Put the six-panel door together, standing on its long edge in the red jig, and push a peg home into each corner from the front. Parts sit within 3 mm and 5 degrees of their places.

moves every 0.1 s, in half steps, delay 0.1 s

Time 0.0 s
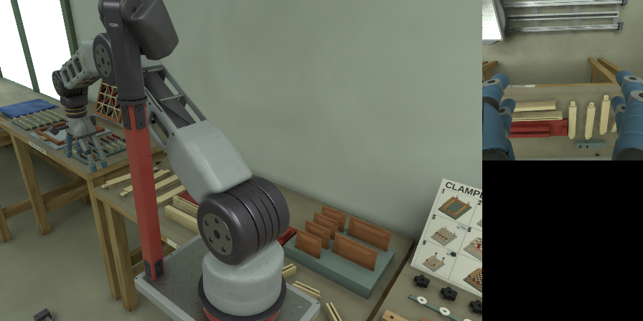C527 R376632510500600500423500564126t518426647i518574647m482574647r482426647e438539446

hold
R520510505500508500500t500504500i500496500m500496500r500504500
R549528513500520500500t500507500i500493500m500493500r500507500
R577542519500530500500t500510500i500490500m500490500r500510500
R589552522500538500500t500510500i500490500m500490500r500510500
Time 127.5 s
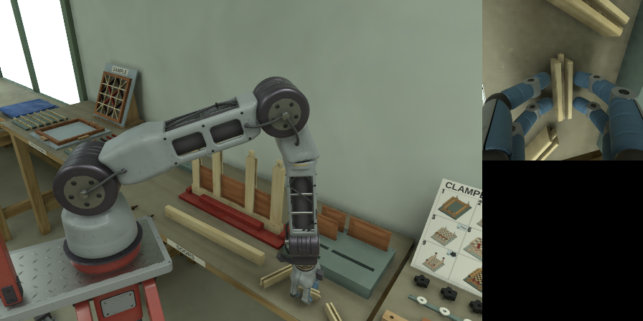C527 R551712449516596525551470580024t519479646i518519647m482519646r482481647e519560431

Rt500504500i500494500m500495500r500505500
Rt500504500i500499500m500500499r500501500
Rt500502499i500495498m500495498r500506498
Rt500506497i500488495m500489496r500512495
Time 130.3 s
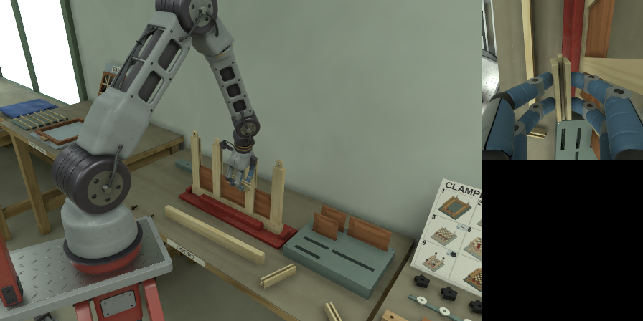C527 R497655522494597523557484581015t519483646i518514646m482515646r482484646e464514470

R440454580496500502500
R440454580494500500500
R440454580492500497500
R440454580492502495500
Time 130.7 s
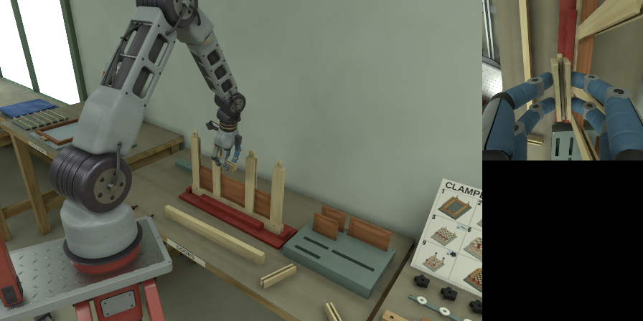C527 R485645539494598519557488581015t519483646i518514646m482515646r482484646e453513475

R438454580494504494500
R440454580495506492500t500511496i500486495m500486496
R441454578497508490500
R440456580497508486500
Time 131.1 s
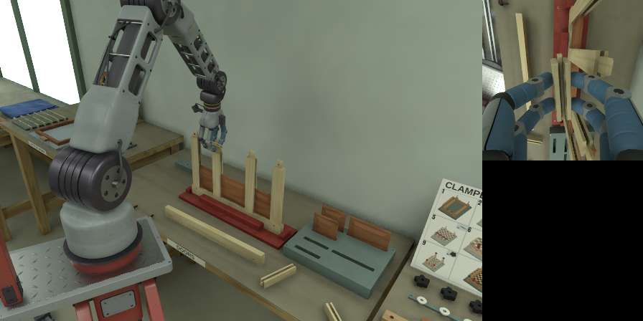C527 R472635556500599514559489580015t519483646i518515646m482515646r482484646e443513480

R450464581499510486500
R468476582501510488500
R498494566503506492500
R517510547
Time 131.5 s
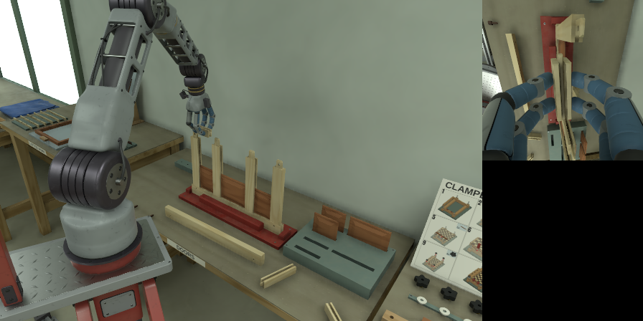C527 R464628571509599513562484577015t519483646i518515646m482515646r482484646e437516486

R518512525
hold
R502500500
hold
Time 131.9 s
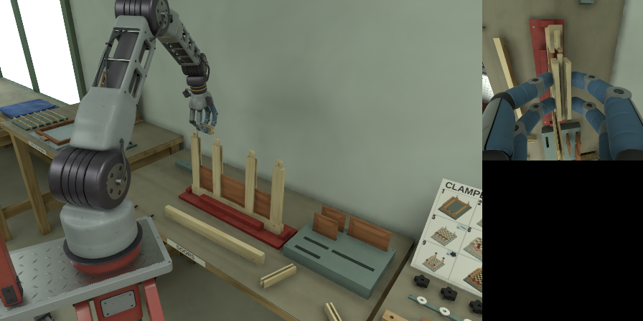C527 R466630578511598514563483576015t519483646i518515646m482515646r482484646e439520491

hold
hold
R500514502498502498500m500485494
R500530504498506498500
R500542502498504498500
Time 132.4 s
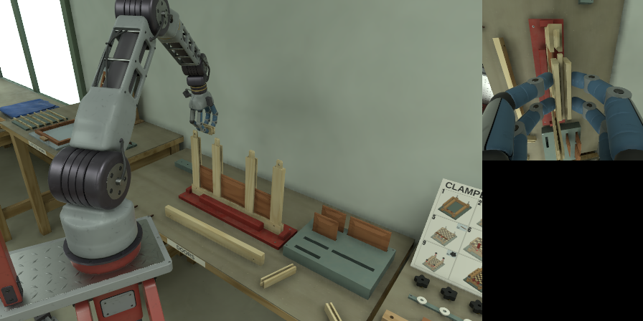C527 R467631578511598513563482576015t519483646i518515646m482515646r482484646e439521491

R500542500
R500538500
R500532500
R500528500
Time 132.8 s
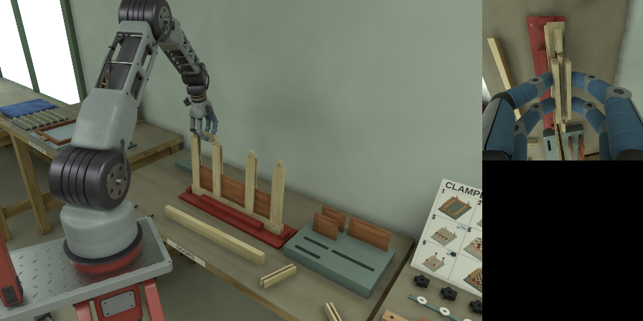C527 R467640578513598512564483575015t519483646i518515646m482515646r482484646e439526495

R500526500
R500516500
hold
hold
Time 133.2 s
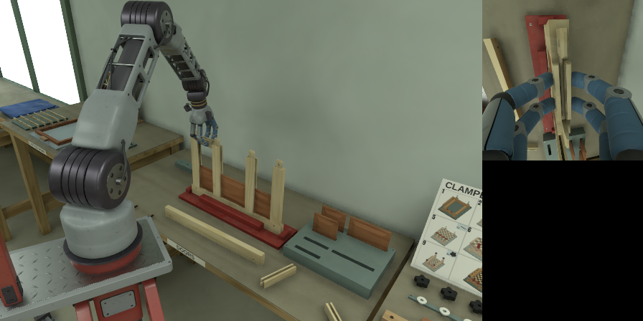C527 R467645578513598512564482575015t519483646i518515646m482515646r482484646e440527497

R500520500
R500540498502500498500
R498552498504500496500
R498550498506500494500
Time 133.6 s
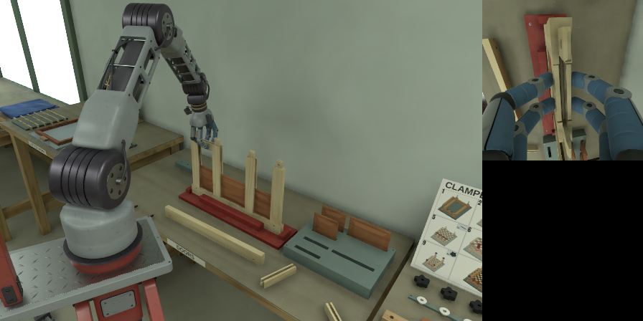C527 R467650578513598513564481575015t519483646i518515646m482515646r482484646e440530499

R498552500506500494500
R498552498506500496500
R500552500
R500552500
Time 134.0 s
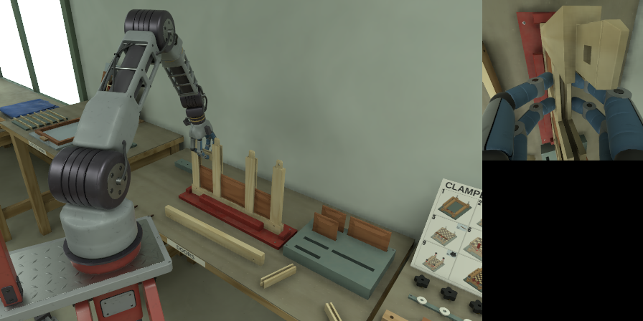C527 R467661578517597517563476574015t519483646i518515646m482515646r482484646e440535502

R500544500500500498500
R500536498
R500530500
R500524500
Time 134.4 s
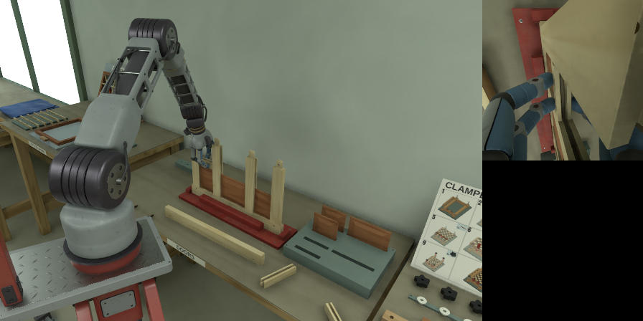C527 R467670578517597517563476574015t519483646i518515646m482515646r482484646e441540506

R498514500
hold
hold
R500502500
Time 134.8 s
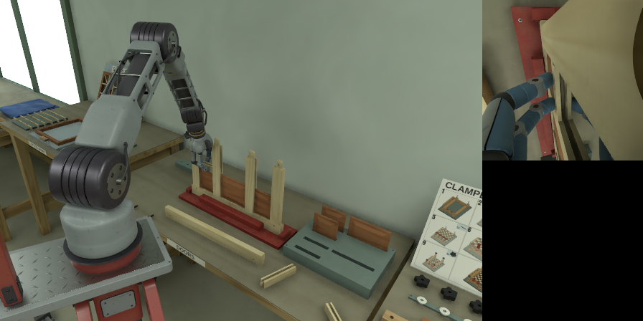C527 R467672578517597517563476574018t519483646i518517647m482517647r482483647e441541506

Rt500508496i500489496m500489495r500513495
Rt500503499i500496499m500496499r500504499
Rt500499500i500501500m500500501r500499500
Rm500501500
Rt500499500r500499500
R500500500t500499500i500500499m500500499r500499500
Rt500497500i500503500m500502500r500497500
Rt500492500i500509500m500508500r500493500
Rt500490500i500512500m500511500r500490500
Rt500491500i500510500m500510500r500490500
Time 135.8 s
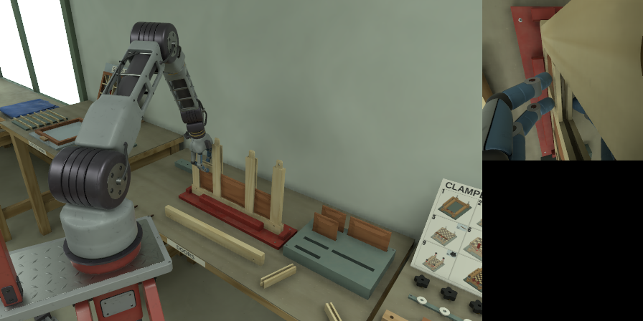C527 R467672578517597517563476574025t519478646i518520646m482520647r482480647e441541506

Rt500496500r500494500
Rr500497500
R500496500
R500474500
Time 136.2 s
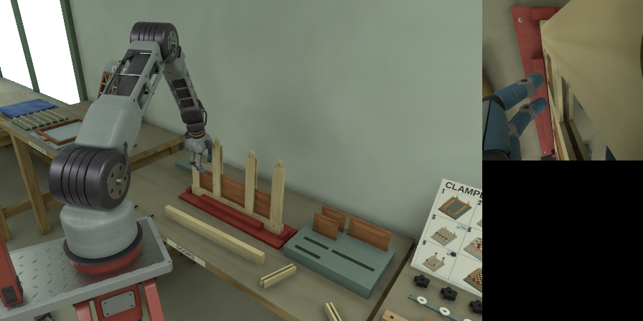C527 R467672578517597517563476574043t519470646i518529646m482529647r482471647e441541506

R494450494
R472446466
R452458437500502500500
R454478415498508502500
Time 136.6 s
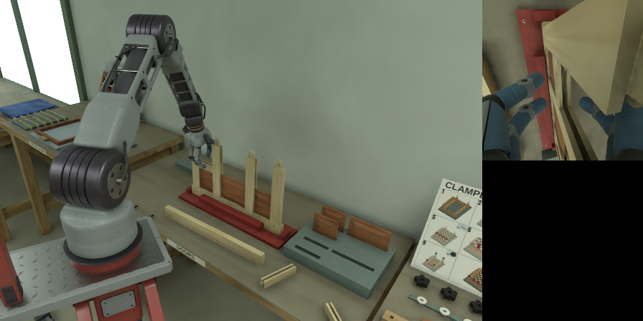C527 R464664575517597518563475574043t519470646i518530646m482530647r482470647e439534502

R472494404498516502500
R509512402498526502500
R542524407498536504500
R566532412496542504500
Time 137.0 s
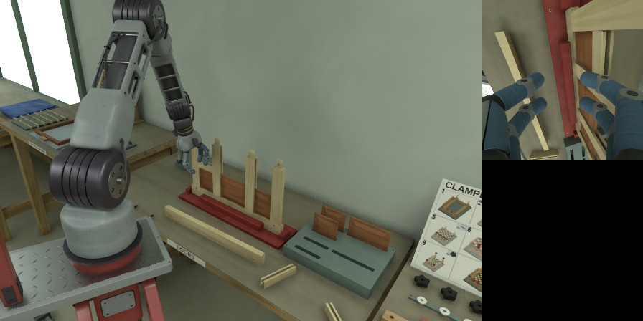C527 R460663553518597514573477564043t519470646i518530646m482530647r482470647e438523493

R570530415496546504500
R572532415498546504500
R572532415498546504500
R570532417498548502500
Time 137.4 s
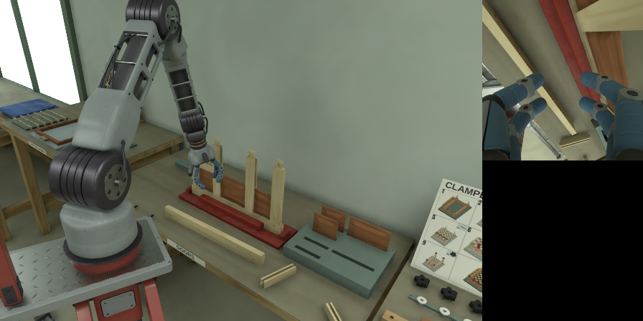C527 R475670535519598507591480537043t519470646i518530646m482530647r482470647e449524491

R570532417496550502500
R570530417496548502500
R572530417498548500500
R572530417498550498500
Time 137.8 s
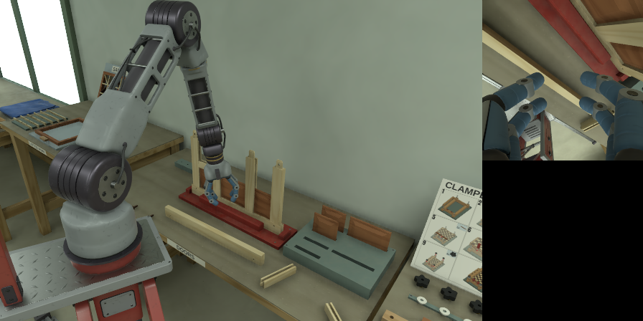C527 R490677517517598498598483503043t519470646i518530646m482530647r482470647e462527487

R572532417498552498500
R570530417496552498500
R570532415496550498500
R572530417496550494500
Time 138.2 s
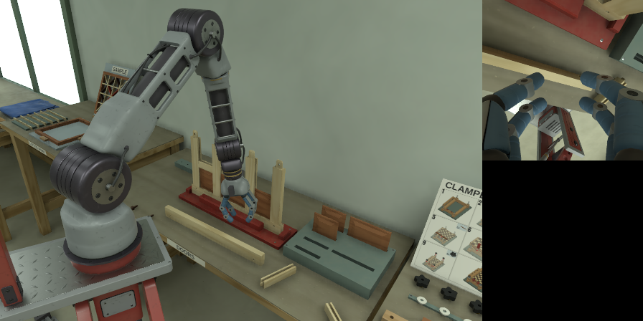C527 R504683498516598490592481466043t519470646i518530646m482530647r482470647e477533482

R572530417496550494500
R572530419497550492500
R570532417497550490500
R570532419497548490500
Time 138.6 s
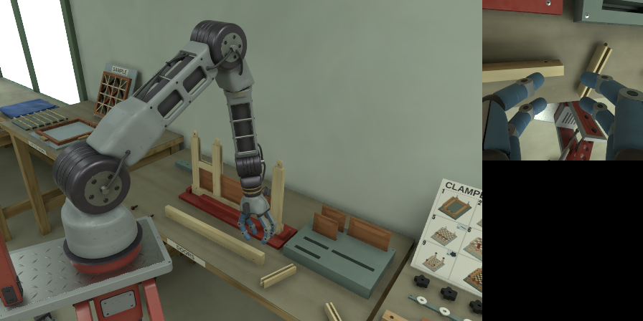C527 R519690480515597482573477436043t519470646i518530646m482530647r482470647e490539474

R565536422495544490500
R546544447497530492500
R520550477498514494500
R506532494
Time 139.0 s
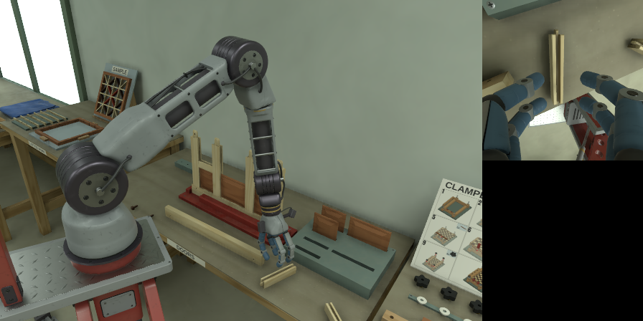C527 R531698466515596476552471419043t519470646i518530646m482530647r482470647e500549469

R502512500
R500500502500500500500
hold
hold
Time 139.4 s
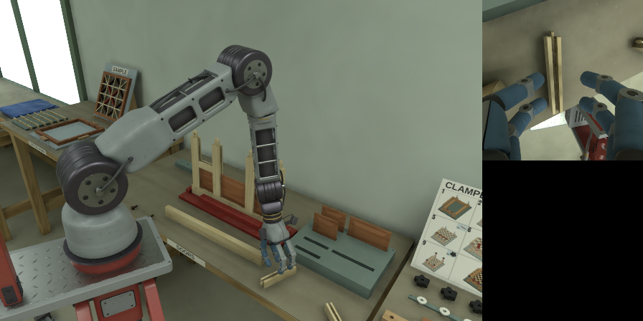C527 R531701466516596475551471419043t519470646i518530646m482530647r482470647e501550469

R500516500t500501500i500499500m500498500r500502500
R500532500t500504500i500495500m500495500r500505500
R500542500r500505500
R500540498t500504500i500495500m500495500r500505500
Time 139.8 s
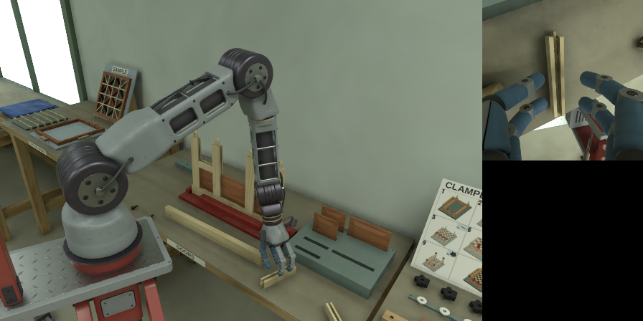C527 R531706466516596475551471419038t519473646i518527646m482527647r482473647e503555471

R500532500t500504500i500495500m500495500r500505500
R500520500t500504500i500495500m500495500r500505500
R500510500t500504500i500495500m500495500r500505500
R500504500t500504500i500495500m500495500r500505500
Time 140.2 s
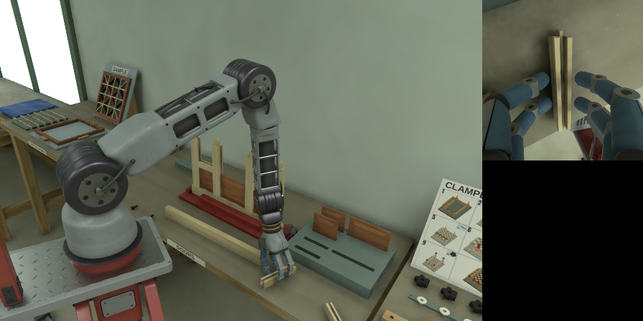C527 R531712466516596475551471419028t519478646i518521646m482521647r482479647e504559471

Rt500504500i500495500m500495500r500505500
Rt500504500i500495500m500495500r500505500
Rt500504501i500495500m500498500r500501500
Rt500499500i500499499r500502499
